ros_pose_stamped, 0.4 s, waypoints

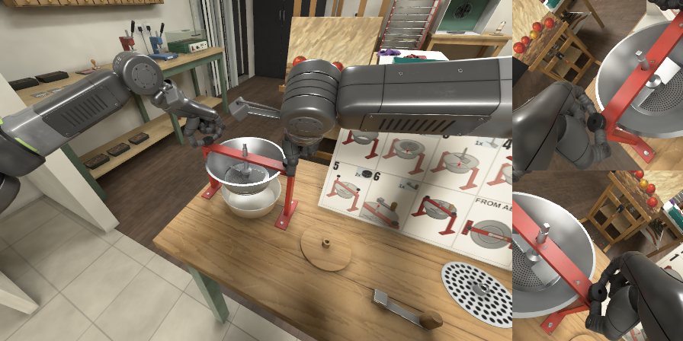R 520 -6 989, -1 0 -100, 100 -6 -1, 11, tips 16 28 106, 18 65 107, 7 44 64, -10 41 57, -21 41 52. L 593 218 990, 0 1 -100, -77 64 1, 10, tips 18 -29 106, 18 -65 107, 7 -44 64, -10 -41 57, -22 -41 52. Base. Camera 160 14 1280, 75 13 -65, 15 -99 -2
right_pose: {position: {x: 0.5201, y: -0.0057, z: 0.9891}, orientation: {x: -0.729, y: -0.684, z: 0.001, w: 0.003}}
right_gripper: {position: 0.0109}
right_thumb: {thumb_x: 0.0161, thumb_y: 0.0283, thumb_z: 0.1060}
right_index: {index_x: 0.0176, index_y: 0.0647, index_z: 0.1071}
right_middle: {middle_x: 0.0065, middle_y: 0.0435, middle_z: 0.0640}
right_ring: {ring_x: -0.0097, ring_y: 0.0409, ring_z: 0.0575}
right_little: {little_x: -0.0215, little_y: 0.0410, little_z: 0.0519}
left_pose: {position: {x: 0.5934, y: 0.2179, z: 0.9896}, orientation: {x: -0.427, y: 0.904, z: 0.005, w: 0.001}}
left_gripper: {position: 0.0103}
left_thumb: {thumb_x: 0.0178, thumb_y: -0.0288, thumb_z: 0.1061}
left_index: {index_x: 0.0177, index_y: -0.0647, index_z: 0.1067}
left_middle: {middle_x: 0.0065, middle_y: -0.0435, middle_z: 0.0641}
left_ring: {ring_x: -0.0097, ring_y: -0.0412, ring_z: 0.0570}
left_little: {little_x: -0.0216, little_y: -0.0407, little_z: 0.0518}
base: {forward: 0.0000, left: 0.0000, turn_left: 0.000}

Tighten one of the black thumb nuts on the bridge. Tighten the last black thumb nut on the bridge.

right_pose: {position: {x: 0.5202, y: -0.0034, z: 0.9891}, orientation: {x: -0.938, y: -0.347, z: 0.003, w: 0.000}}
right_gripper: {position: 0.0000}
right_thumb: {thumb_x: 0.0182, thumb_y: 0.0338, thumb_z: 0.1039}
right_index: {index_x: 0.0184, index_y: 0.0602, index_z: 0.1054}
right_middle: {middle_x: 0.0065, middle_y: 0.0445, middle_z: 0.0634}
right_ring: {ring_x: -0.0106, ring_y: 0.0421, ring_z: 0.0562}
right_little: {little_x: -0.0212, little_y: 0.0411, little_z: 0.0515}
left_pose: {position: {x: 0.5956, y: 0.2163, z: 0.9893}, orientation: {x: -0.041, y: 0.999, z: -0.002, w: 0.002}}
left_gripper: {position: 0.0000}
left_thumb: {thumb_x: 0.0174, thumb_y: -0.0348, thumb_z: 0.1041}
left_index: {index_x: 0.0182, index_y: -0.0598, index_z: 0.1054}
left_middle: {middle_x: 0.0065, middle_y: -0.0445, middle_z: 0.0635}
left_ring: {ring_x: -0.0102, ring_y: -0.0417, ring_z: 0.0565}
left_little: {little_x: -0.0213, little_y: -0.0408, little_z: 0.0518}
base: {forward: 0.0000, left: 0.0001, turn_left: 0.001}
